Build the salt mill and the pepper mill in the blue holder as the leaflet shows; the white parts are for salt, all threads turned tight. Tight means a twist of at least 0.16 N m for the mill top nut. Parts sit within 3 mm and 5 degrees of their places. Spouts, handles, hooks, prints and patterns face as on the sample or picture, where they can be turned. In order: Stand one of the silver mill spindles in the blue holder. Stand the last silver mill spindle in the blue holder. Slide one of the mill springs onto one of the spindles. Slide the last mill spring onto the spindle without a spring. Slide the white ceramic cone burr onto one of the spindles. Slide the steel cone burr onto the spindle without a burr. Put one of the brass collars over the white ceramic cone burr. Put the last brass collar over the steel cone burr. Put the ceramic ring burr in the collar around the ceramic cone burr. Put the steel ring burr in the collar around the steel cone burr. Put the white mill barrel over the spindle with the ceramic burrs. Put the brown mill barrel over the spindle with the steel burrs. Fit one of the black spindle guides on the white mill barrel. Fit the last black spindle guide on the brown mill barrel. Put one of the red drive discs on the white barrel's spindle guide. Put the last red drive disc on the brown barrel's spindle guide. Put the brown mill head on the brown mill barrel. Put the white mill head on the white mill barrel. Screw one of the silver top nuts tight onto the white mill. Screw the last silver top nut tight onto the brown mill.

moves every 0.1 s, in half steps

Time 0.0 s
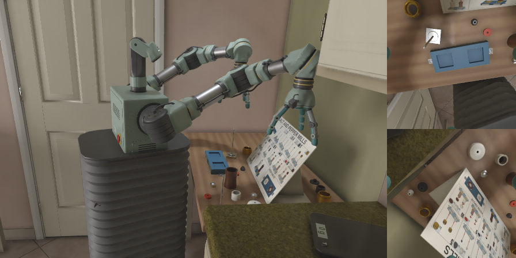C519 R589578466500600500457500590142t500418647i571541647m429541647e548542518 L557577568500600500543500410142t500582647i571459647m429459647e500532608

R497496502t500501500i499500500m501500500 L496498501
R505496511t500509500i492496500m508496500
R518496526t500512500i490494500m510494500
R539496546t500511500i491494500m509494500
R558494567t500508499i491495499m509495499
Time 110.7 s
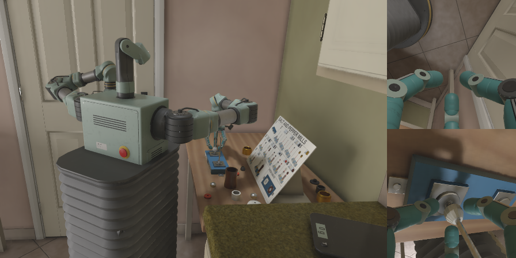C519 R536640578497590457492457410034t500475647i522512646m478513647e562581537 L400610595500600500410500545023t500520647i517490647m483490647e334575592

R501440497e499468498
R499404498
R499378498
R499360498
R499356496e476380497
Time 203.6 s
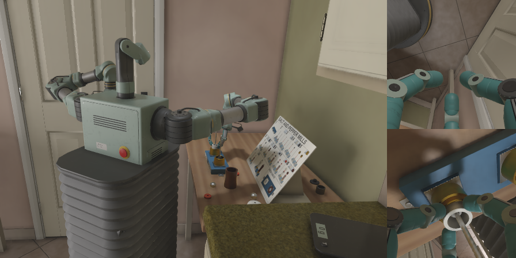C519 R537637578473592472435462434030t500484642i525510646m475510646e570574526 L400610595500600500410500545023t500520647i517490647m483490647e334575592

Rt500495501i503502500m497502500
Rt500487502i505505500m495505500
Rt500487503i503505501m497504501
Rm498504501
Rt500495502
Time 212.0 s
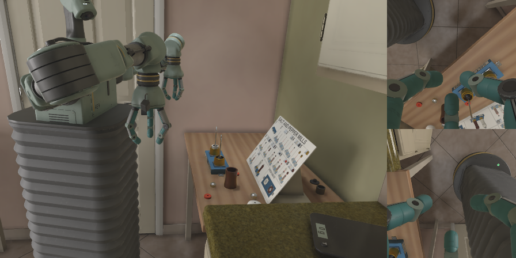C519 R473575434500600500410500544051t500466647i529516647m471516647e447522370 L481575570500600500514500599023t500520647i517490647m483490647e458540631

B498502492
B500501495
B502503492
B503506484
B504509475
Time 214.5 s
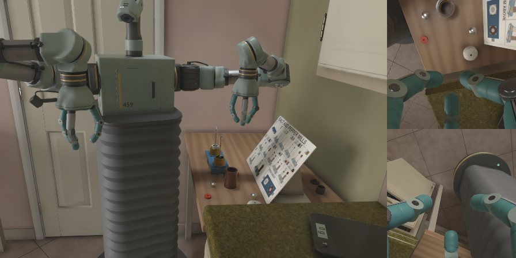C519 R427575425500600500495500600051t500466647i529516647m471516647e358522416 L550575483500600500593500536023t500520647i517490647m483490647e591540534

B511521438
B510519444
B509517451
B508515458
B506512466
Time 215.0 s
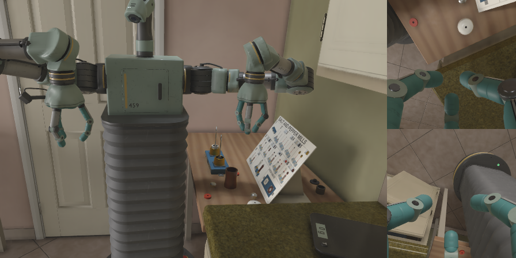C519 R419575429500600500515500599051t500466647i529516647m471516647e349522434 L550575462500600500599500517023t500520647i517490647m483490647e602540503

B505509474
B503506481
B502504489
hold
hold
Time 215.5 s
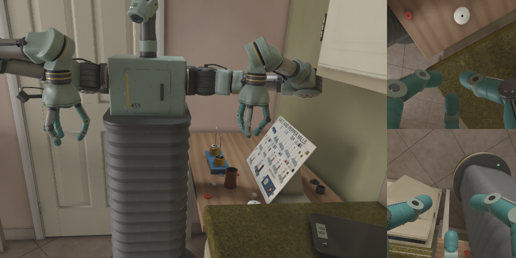C519 R417575430500600500521500598051t500466647i529516647m471516647e348522440 L550575455500600500599500511023t500520647i517490647m483490647e603540493

hold
hold
hold
R485482506t500501500i498499500m502499500 L517492510500508500500t500507500i506497500m494496500
R463466510t500504499i494497498m506497498 L538488520500516500500t500514500i512493500m488493500
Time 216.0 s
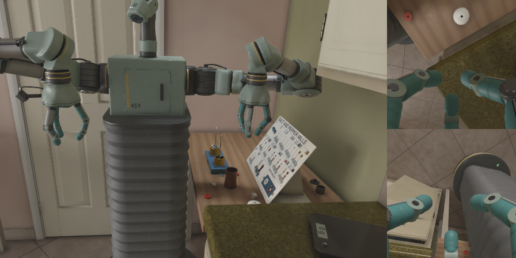C519 R416574430500600500520500598049t500467646i528516647m472516647e347522440 L551574456500600500600500509029t500523647i519489647m481489647e604540494

R427462521t500503500i498499500m503499500 L564486534500528500500i511494500
R397470529i497498499m503499499 L581490544500538500500
R375490537t500505499i494496498m506497498 L591494549500546500500
R371508535t500501500i501500500m499500500 L594498549499548498500
R393524527i502501501m498501501 L595500547500550500500
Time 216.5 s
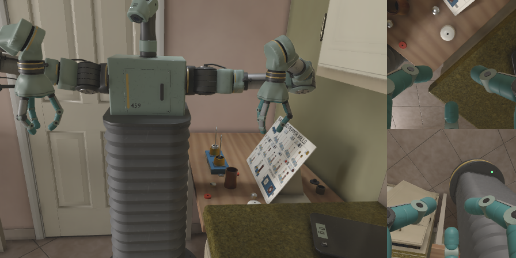C519 R395571435500600500521500598039t500472646i523513645m477513645e332525457 L568573464499600500598501481051t500534647i529483647m471483647e607541514

R421532520t500498501 L595502544500550500500
R457526512 L589502541500550500500
R480514506 L581502537501550502500
L571502534501550502500
L563500532502550503500
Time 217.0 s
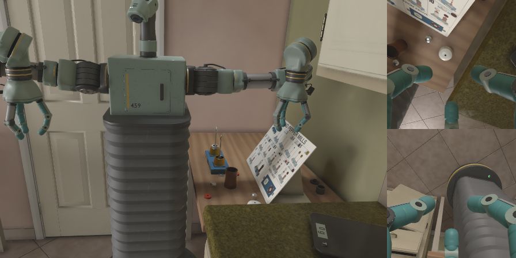C519 R387575437500600500521500598043t500470647i526514646m474515646e325531467 L585574472498600501586502449051t500534647i529483647m471483647e605544531

L557500531502550503500
L554500529504550502500e490480538
L552500527505548504500e491472533
L551500526505548504500e490464528
L551498526505548504500
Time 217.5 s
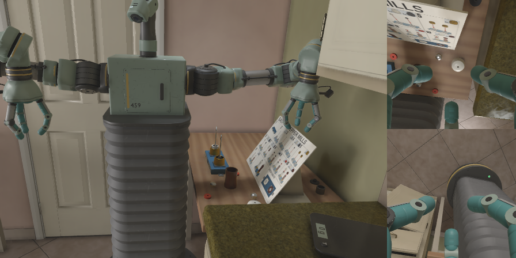C519 R387575437500600500521500598043t500470647i526514646m474515646e325531467 L596574477495600505564507423051t500534647i529483647m471483647e604540539

L551500526505548504500
L551498526508548504500
L552500527508548504500
L552500527509548503500
L554500529509548503500
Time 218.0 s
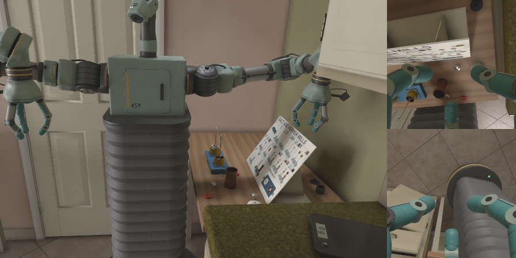C519 R387575437500600500521500598043t500470647i526514646m474515646e325531467 L607575482495599512534513407051t500534647i529483647m471483647e602534543

L557500531511548502500
L559500533511548502500
L562502535513548501500
L566502537512548499500
L572504538513548498500
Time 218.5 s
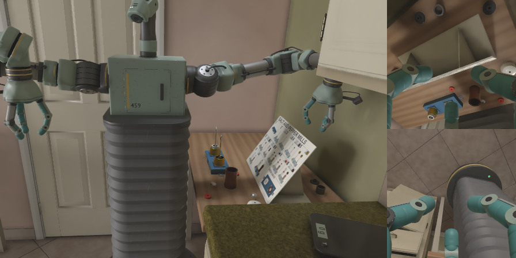C519 R387575437500600500521500598043t500470647i526514646m474515646e325531467 L620576489499598521502521402051t500534647i529483647m471483647e601527543

L577502542513548498500
L582506546515546497500
L584508549515544497500
L575512543512538497500
L560514534509528496500
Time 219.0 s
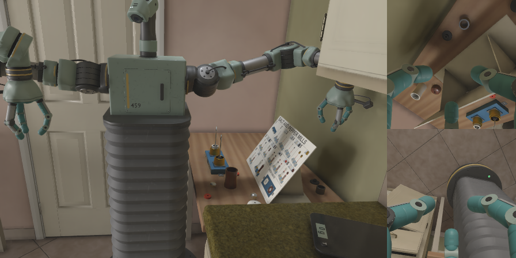C519 R387575437500600500521500598043t500470647i526514646m474515646e325531467 L637578498508595530473531409051t500534647i529483647m471483647e599521543

L535512522505518497500
hold
hold
L499496503500500500500
hold
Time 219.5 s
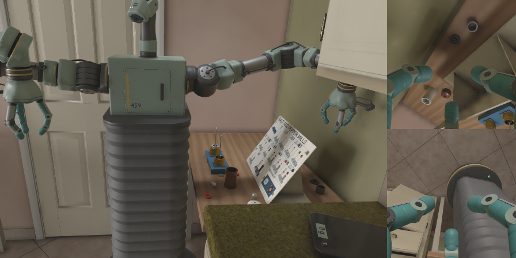C519 R387575437500600500521500598043t500470647i526514646m474515646e325531467 L640579500511595531468533411051t500534647i529483647m471483647e599521543

hold
hold
L497522502e506520501
L497546502
L496574501
L498588501
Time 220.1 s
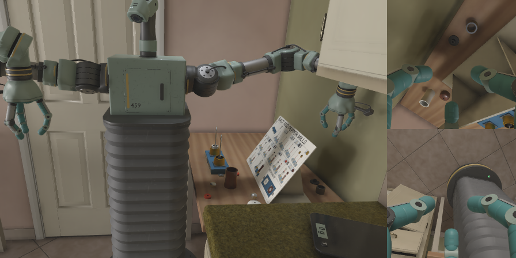C519 R387575437500600500521500598043t500470647i526514646m474515646e325531467 L640585500511595531468532411051t500534647i529483647m471483647e600525543

L498598501
L498600501
L497600502e510544490
L497600502
L497600502
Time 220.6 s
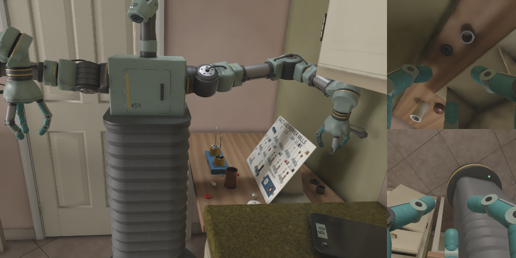C519 R387575437500600500521500598043t500470647i526514646m474515646e325531467 L640606500510595531468533411051t500534647i529483647m471483647e602533542

L497600502
L497600502
L498602501
L498600501
L498598501
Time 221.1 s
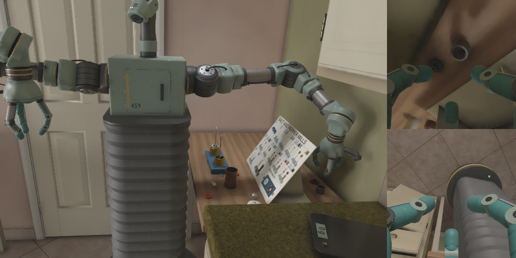C519 R387575437500600500521500598043t500470647i526514646m474515646e325531467 L640627500510594531468533411051t500534647i529483647m471483647e604539536

L497584502
L497566502
L498540504
hold
hold
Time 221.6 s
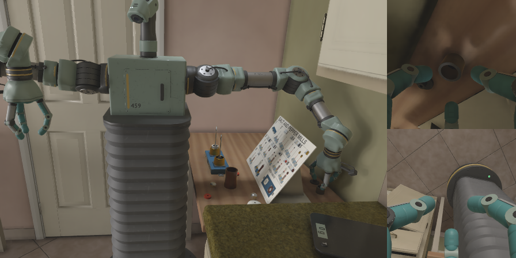C519 R387575437500600500521500598043t500470647i526514646m474515646e325531467 L640640500511595531468533411051t500534647i529483647m471483647e605543531

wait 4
L497496499
hold
hold
hold
L501508502499500498500
L501520502
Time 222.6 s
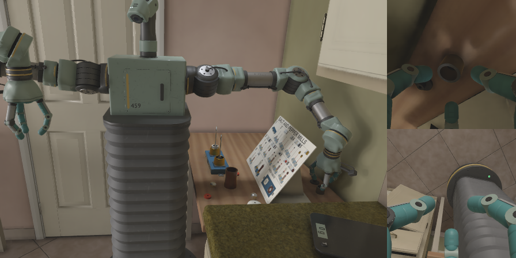C519 R387575437500600500521500598043t500470647i526514646m474515646e325531467 L640641499511595531469532411051t500534647i529483647m471483647e605544531

L502532503
L499538503
L499536503
L499532503
L498520501
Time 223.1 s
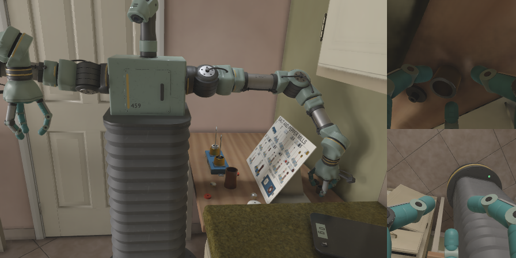C519 R387575437500600500521500598043t500470647i526514646m474515646e325531467 L641649499511595530469532411051t500534647i529483647m471483647e606547528

hold
hold
hold
Lt500496500i496502500m504502500
L498498501t500488500i490506500m510506500
Lt500497499i496503499m505503498
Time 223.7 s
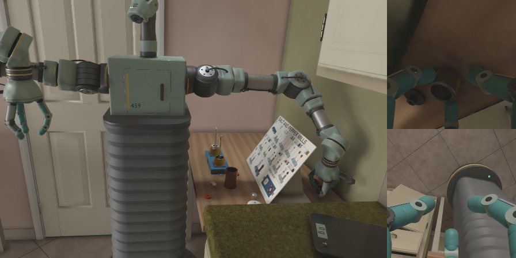C519 R387575437500600500521500598043t500470647i526514646m474515646e325531467 L641649499511595530469532411039t500527647i524486647m476486647e606547527

Lt500498500i498501500m503501500
Lt500499500i498501499m502501499
Lt500494499i493503498m507503498
Lt500491497i489506496m511506496
Lt500491497i487507495m513507495
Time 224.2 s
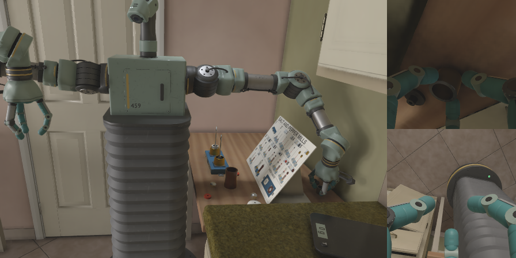C519 R387575437500600500521500598043t500470647i526514646m474515646e325531467 L641650499511595530469532411032t500520645i523489646m477489646e606547527

hold
Lt500498499i488504496
hold
Lm512502496
L497496502
L497484502
L497470499
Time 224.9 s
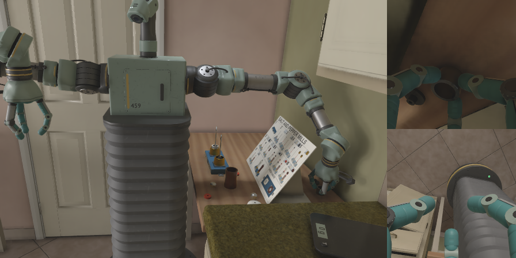C519 R387575437500600500521500598043t500470647i526514646m474515646e325531467 L640649499511595530469532411028t500517643i523491646m477492646e606547527

L500450486498496501500
L499436467498492501500
L496424437496488501500
L490420415494484502500
L483422400492482503500
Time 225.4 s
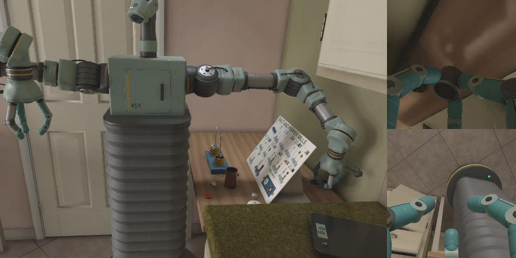C519 R387575437500600500521500598043t500470647i526514646m474515646e325531467 L640637491509595529473530409028t500517643i523491646m477492646e606545527

L477424395489480502500
L468428393489480502500
L458430393489482502500
L446434396491484501500
L435440401491486501500
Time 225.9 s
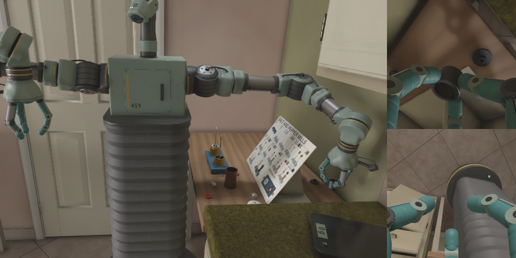C519 R387575437500600500521500598043t500470647i526514646m474515646e325531467 L634623469504597523485523404028t500517643i523491646m477492646e607548519

L421446409491488501500
L409450417493492500500e501504456
L397458427493494500500e500500457
L388462436
L382470447
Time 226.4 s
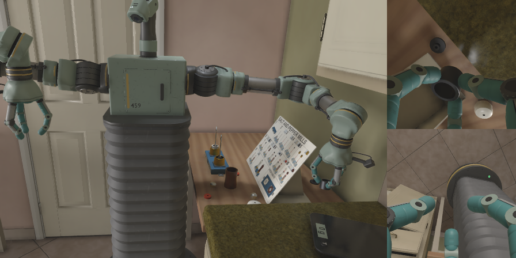C519 R387575437500600500521500598043t500470647i526514646m474515646e325531467 L616614451502598518491518402028t500517643i523491646m477492646e606549511

L376474454
L374478460500502500500
L371480464501504502500
L370482470503506501500
L369484471506506501500
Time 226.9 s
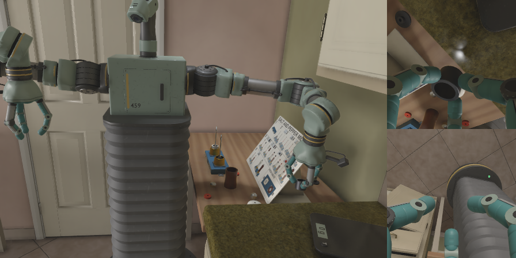C519 R387575437500600500521500598043t500470647i526514646m474515646e325531467 L590610443503598518490518402028t500517643i523491646m477492646e605551501

L370484473506506501500
L370482473506508501500
L370480473506510498500
R499498503 L369478471507512500500
L370476470509512499500
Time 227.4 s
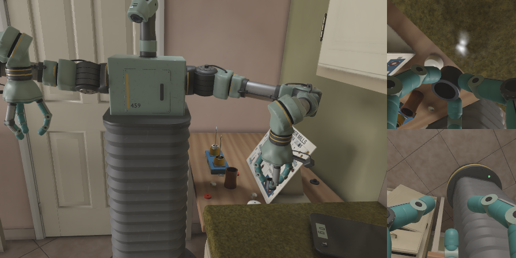C519 R387575437500600500521500598043t500470647i526514646m474515646e325531467 L564607436504597522484523404028t500517643i523491646m477492646e600554482

L373474466509514499500
L374472465509516499500
L375470462509518499500e423478383
L376466461509518499500
L379462457508520497500
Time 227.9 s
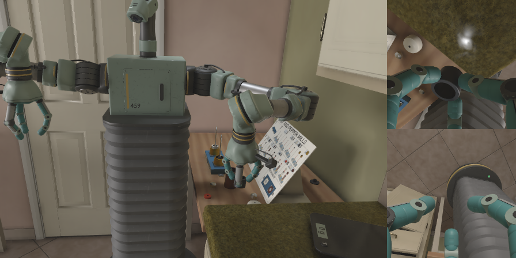C519 R387575437500600500521500598043t500470647i526514646m474515646e325531467 L538602429508596528473529408028t500517643i523491646m477492646e586551459

L380460456509522496500
Re501500497 L381458453509524496500e386450401
L386456454509524496500e380442410
L396456454508524497500e386446425
L421464466506518498500e408456447
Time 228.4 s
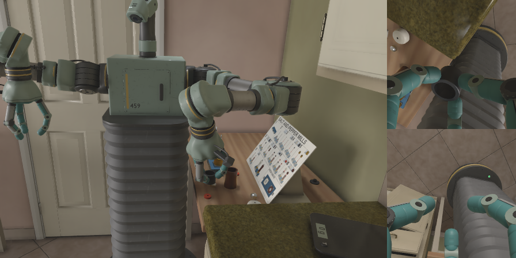C519 R387575437500600500521500598043t500470647i526514646m474515646e325531467 L515594419516593532460536416028t500517643i523491646m477492646e564542439

L449476479504512499500e440474468
L477486491
hold
hold
hold
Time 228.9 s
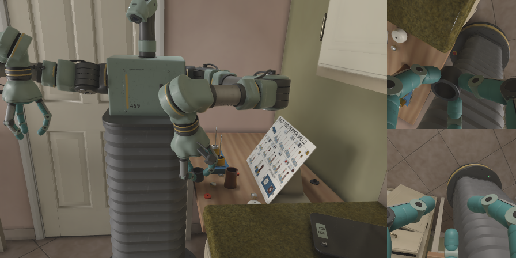C519 R387575437500600500521500598043t500470647i526514646m474515646e325531467 L508591416518593533456538419028t500517643i523491646m477492646e556538435

hold
hold
hold
hold
L505498504
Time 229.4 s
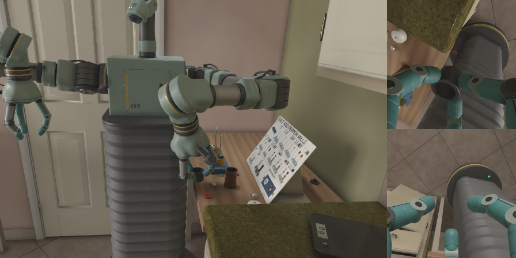C519 R386575437500600500521500598043t500470647i526514646m474515646e325531467 L508591416518593533456538419028t500517643i523491646m477492646e556538435

hold
L505498504
hold
L502498503
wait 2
B498499503
B492496514
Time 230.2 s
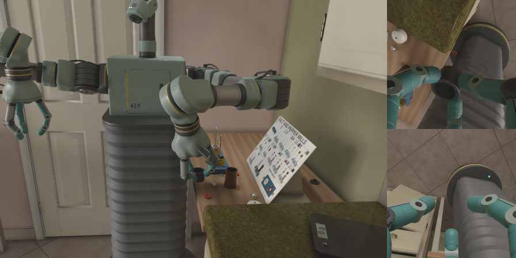C519 R387575437500600500520500598043t500470647i526514646m474515646e325531467 L509591416518593533456538419028t500517643i523491646m477492646e557538436

B483491529
B475485545
B468481558
B463478567
B460476571
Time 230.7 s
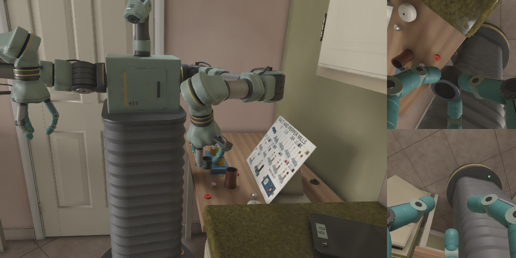C519 R392575438500600500503500600043t500470647i526514646m474515646e326531458 L516591438512593536470538412028t500517643i523491646m477492646e560538466

B460476571
B463478567
B469481558
B475485546
B483490530
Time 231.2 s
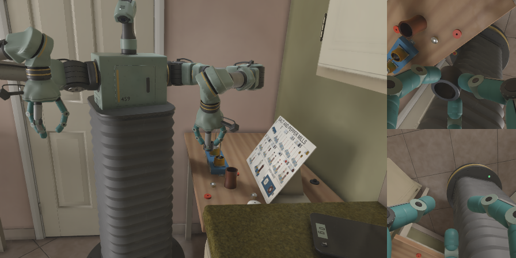C519 R398575441500600500481500598043t500470647i526514646m474515646e331531445 L519591469504593537491538408028t500517643i523491646m477492646e556538505

B492496514
B496501510
B493506520
B486510537
B480514551
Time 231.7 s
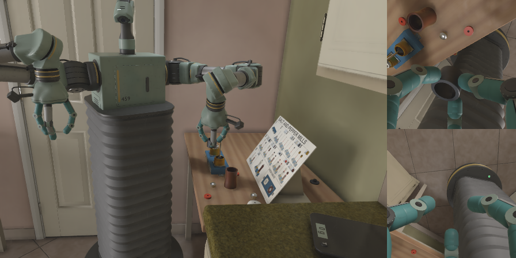C519 R406576441500600501473499596043t500470647i526514646m474515646e338531441 L524592479501592538498538408028t500517643i523491646m477492646e557538520

B475517562
B472518569
B470518572
B471518571
B474517565
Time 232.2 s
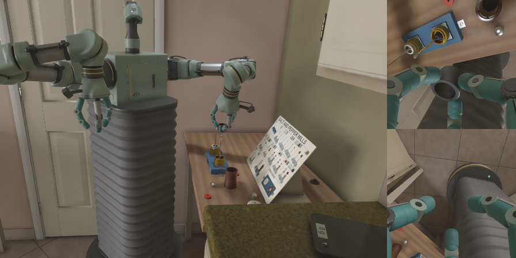C519 R432575458500600500450500587043t500470647i526514646m474515646e365531439 L537591523491593537521538410028t500517643i523491646m477492646e560538569

B479514556
B483511544
B489507529
hold
hold
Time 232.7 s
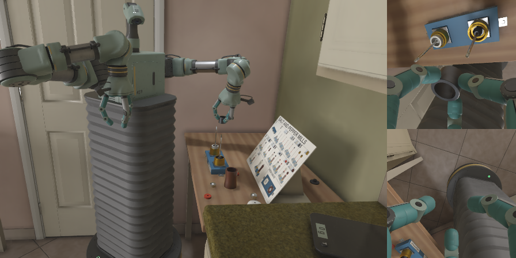C519 R445575468500600499439500579043t500470647i526514646m474515646e382531440 L540591547486593535533537413028t500517643i523491646m477492646e556538595

L498498494502502499500
hold
hold
hold
hold
